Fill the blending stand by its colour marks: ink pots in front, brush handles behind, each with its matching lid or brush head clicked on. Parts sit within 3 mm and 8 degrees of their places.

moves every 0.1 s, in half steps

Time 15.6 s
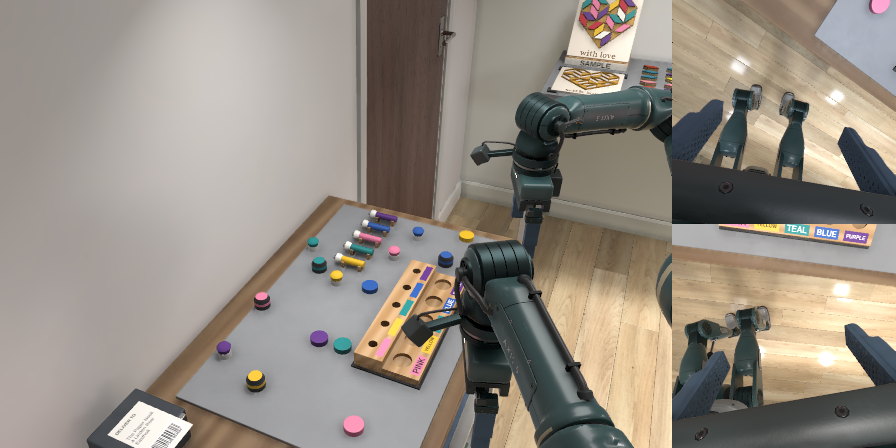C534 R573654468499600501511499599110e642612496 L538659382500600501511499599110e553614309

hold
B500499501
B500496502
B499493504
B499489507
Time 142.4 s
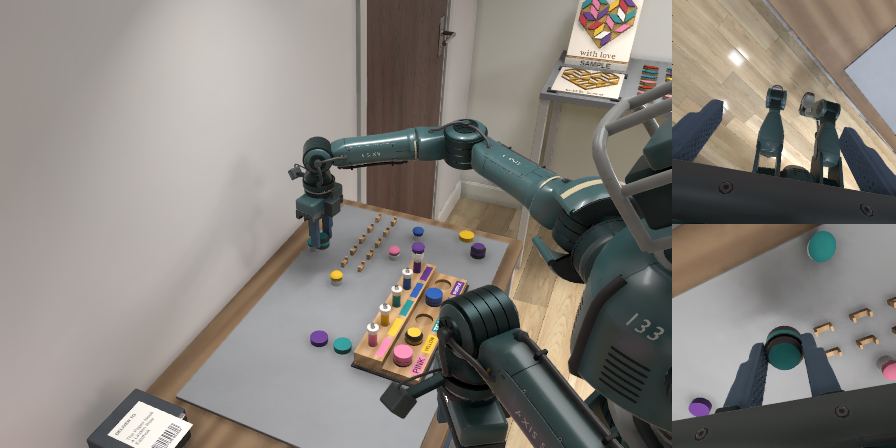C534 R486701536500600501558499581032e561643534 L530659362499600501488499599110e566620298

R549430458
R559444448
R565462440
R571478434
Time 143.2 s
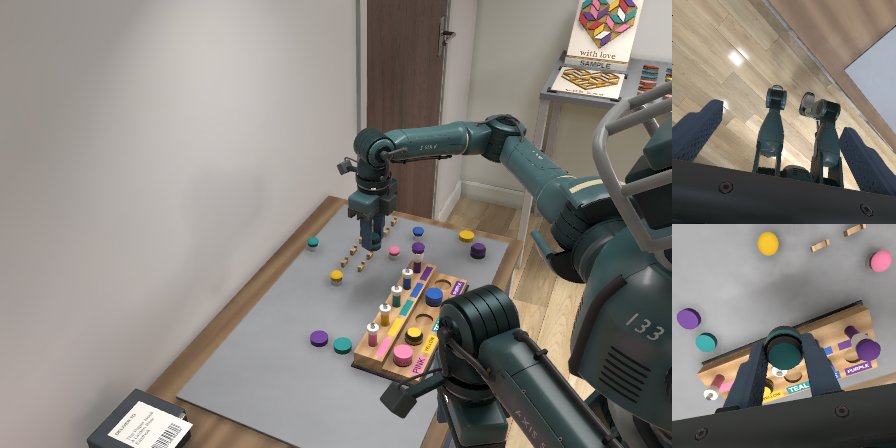C534 R514687511499600502559499581032e582645542 L530659362499600501488499599110e566620298

R573512432
R572522433
R567540439
R558556445
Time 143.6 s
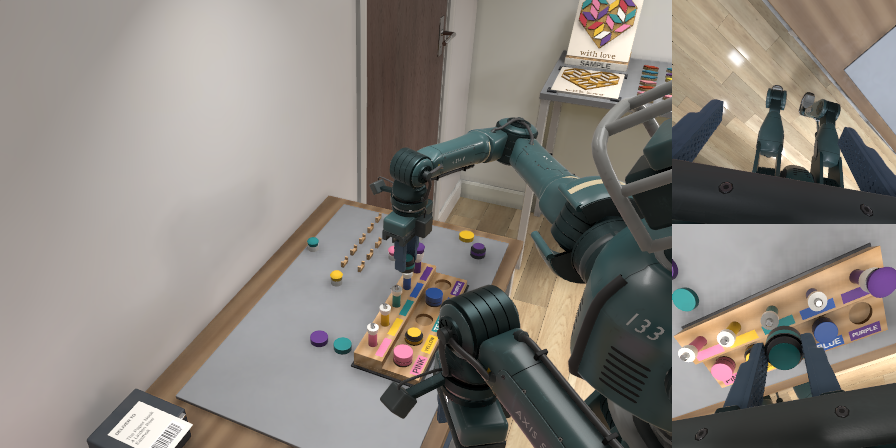C534 R529692496499600502559499581032e588648543 L530659362499600501488499599110e566620298

R545574457
R533584470
R520578483
R508564494
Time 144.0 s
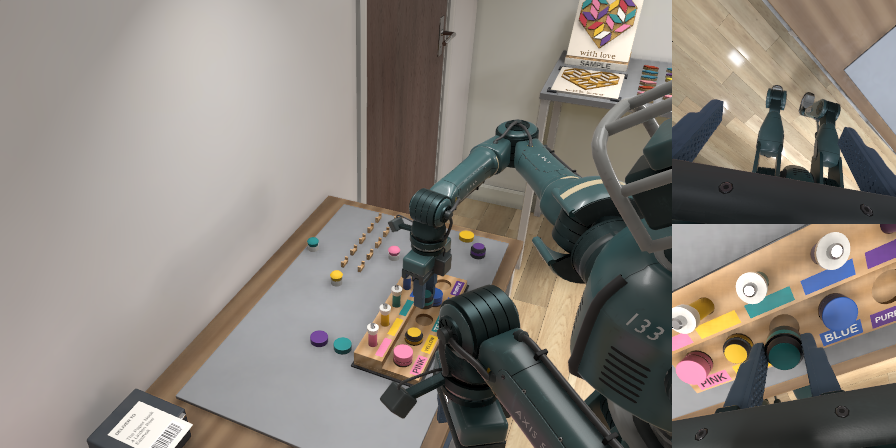C534 R537709490500600501559499581032e589649543 L530659362499600501488499599110e566620298

R501536499
R500512500
hold
R500498500
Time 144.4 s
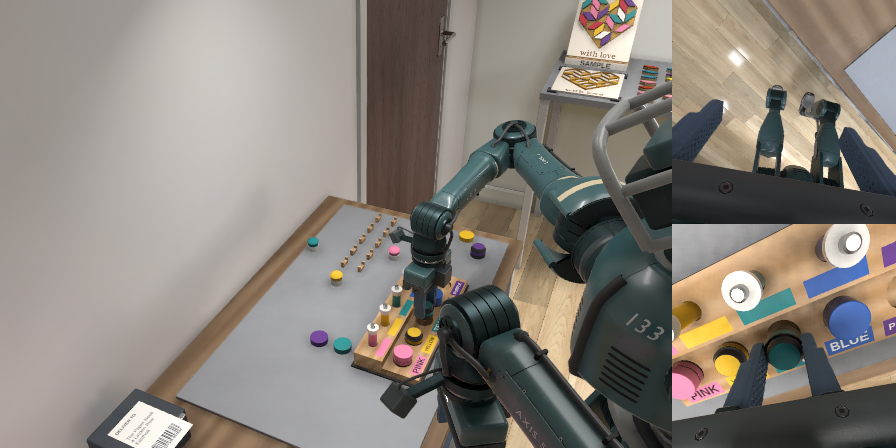C534 R537714489499600501558500581032e589649543 L530659362499600501488499599110e566620298

hold
hold
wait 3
R500510500
R500520500
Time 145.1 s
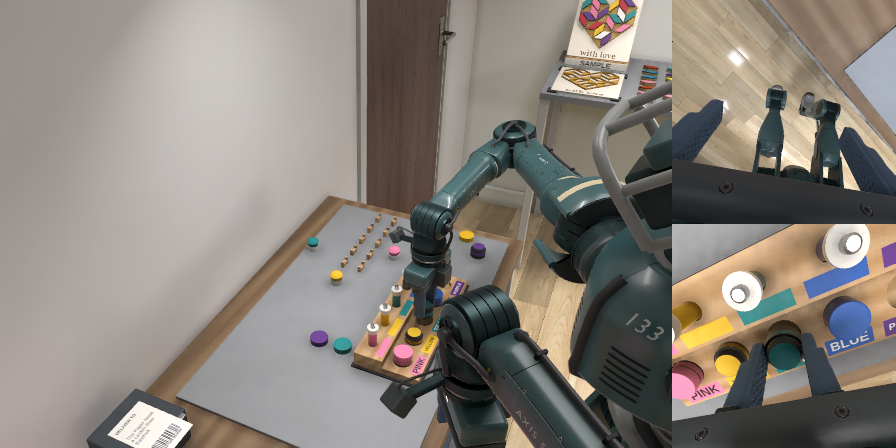C534 R537714489499600501558500581032e589649543 L530659362499600501488499599110e566620298

R500522500
R500520500
R500514500
R500508500500500500515
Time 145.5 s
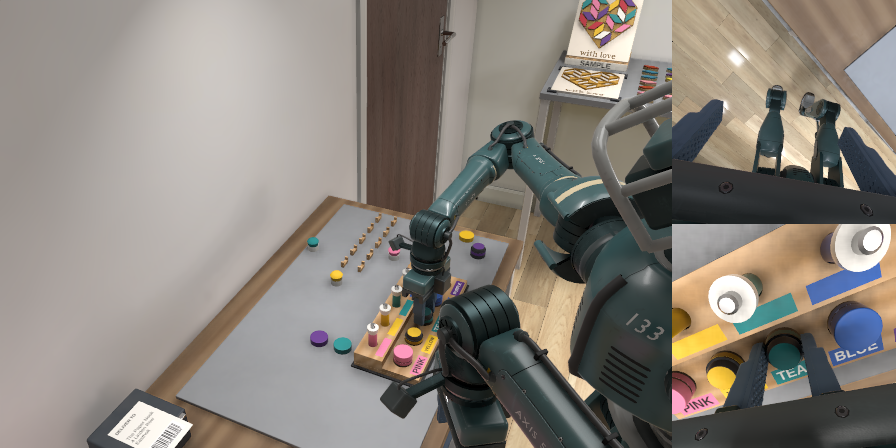C534 R537719489499600501558500581032e588649543 L530659362499600501488499599110e566620298

R500504500
R500502500
hold
hold
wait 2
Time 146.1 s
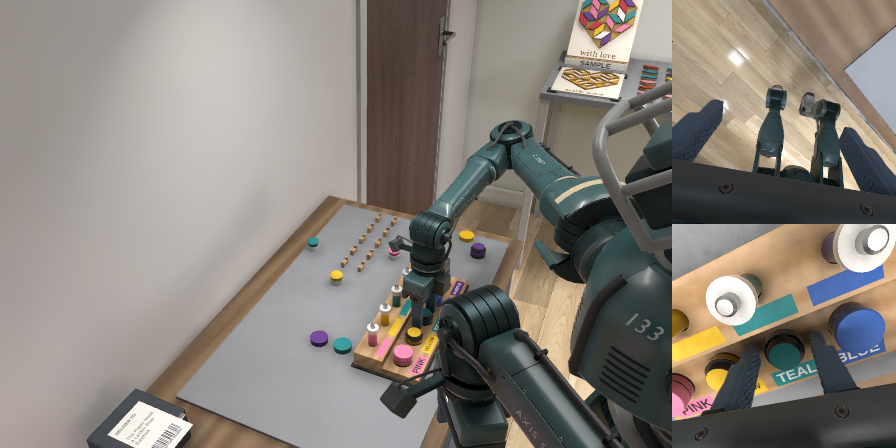C534 R537720489499600501558500581047e588649543 L530659362499600501488499599110e566620298

R501470501
R503440506500502500500
R517428523500504500500
R532434548500506500500
